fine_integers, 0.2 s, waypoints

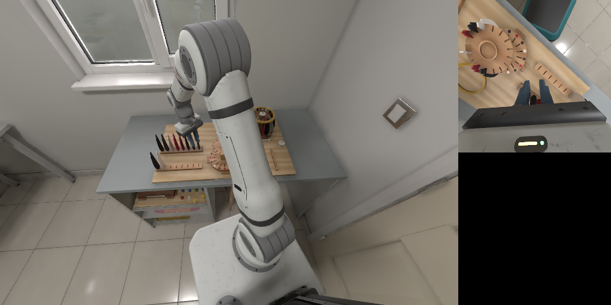R 530 95 194, -12 -7 -99, -48 88 0, 19. Base. Head -20 52. Camera -6 124 760, 58 -22 -78, -35 -94 0
52962,9533,19440,7479,-29135,521,1886,0,0,0,-3548,9018

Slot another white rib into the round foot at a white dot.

54994,20238,19386,709,-29841,-156,1886,1,0,0,-3544,9017
